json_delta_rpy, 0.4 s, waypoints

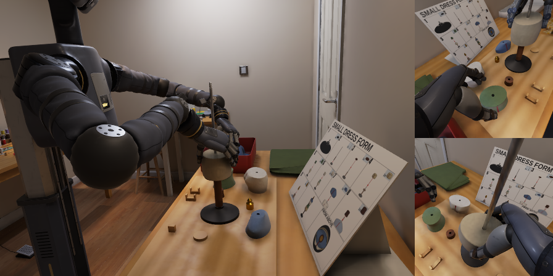R 440 -75 996, -2 44 -90, 100 2 -2, 82, tips 17 1 125, 21 97 126, 4 98 126, -12 96 122, -28 96 106. L 483 172 942, -32 -30 -90, -69 73 0, 72, tips 15 -3 125, 23 -91 127, 6 -89 126, -10 -38 84, -20 -37 68. Base. Camera 394 -878 1270, 3 97 -25, 100 -5 -8

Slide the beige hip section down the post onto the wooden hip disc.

{"right": {"position": {"x": 0.8, "y": 0.0, "z": -3.4}, "rotation": {"roll": 0.3, "pitch": 0.6, "yaw": 0.0}, "grip": 0.70, "thumb": {"thumb_x": -4.0, "thumb_y": 19.0, "thumb_z": 0.0}, "index": {"index_x": -0.6, "index_y": -4.0, "index_z": 1.2}, "middle": {"middle_x": -0.5, "middle_y": -7.9, "middle_z": 0.8}, "ring": {"ring_x": -0.1, "ring_y": -3.3, "ring_z": 0.3}, "little": {"little_x": 0.0, "little_y": 0.0, "little_z": 0.1}}, "left": {"position": {"x": 0.0, "y": 0.1, "z": -0.1}, "rotation": {"roll": 0.0, "pitch": 0.1, "yaw": -0.3}, "grip": 1.00, "thumb": {"thumb_x": 0.0, "thumb_y": 14.7, "thumb_z": -2.5}, "index": {"index_x": -1.5, "index_y": -14.6, "index_z": -2.7}, "middle": {"middle_x": -2.0, "middle_y": -18.0, "middle_z": -1.0}, "ring": {"ring_x": -1.8, "ring_y": -62.1, "ring_z": 38.5}, "little": {"little_x": -8.5, "little_y": -63.6, "little_z": 36.2}}, "base": {"forward": -0.1, "left": 0.0, "turn_left": 0.0}}
